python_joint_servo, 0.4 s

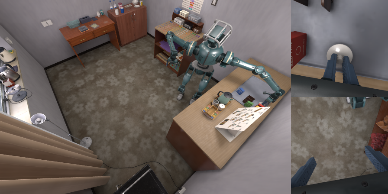R joints -7 111 13 128 109 -81 40, 325 -342 204, 0 0 -100, 0 100 0, 110. L joints 68 92 -102 35 120 -71 5, 186 801 42, 2 0 -100, -91 40 -2, 15. Torso joints 366. Base. Camera 1489 3 1298, -45 -30 -84, -52 86 -3
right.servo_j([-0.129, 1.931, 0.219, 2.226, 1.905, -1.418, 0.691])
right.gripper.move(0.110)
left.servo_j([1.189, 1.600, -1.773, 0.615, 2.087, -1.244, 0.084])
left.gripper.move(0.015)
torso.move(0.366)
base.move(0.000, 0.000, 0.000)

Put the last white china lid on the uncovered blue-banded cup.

left.servo_j([1.287, 1.768, -1.460, 0.971, 1.719, -1.455, 0.354])
left.gripper.move(0.010)
